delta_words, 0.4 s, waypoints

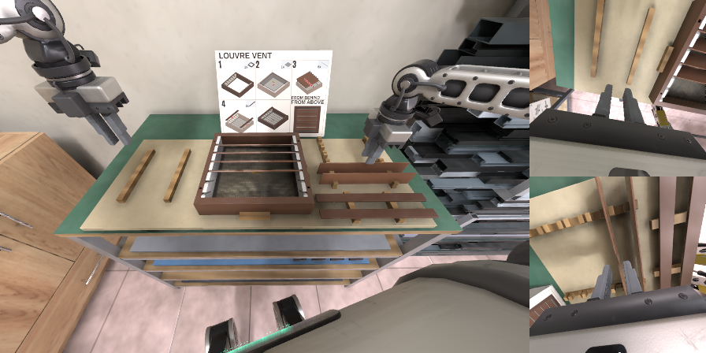R 302 346 383, 0 100 0, 1 0 -100, 22. L -328 241 325, 0 100 0, 100 0 1, 20. Base. Head -17 49. Camera 440, 0 75 66, 100 0 0

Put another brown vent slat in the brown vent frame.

R down 27 tipaway 0 L right 0 B500500500
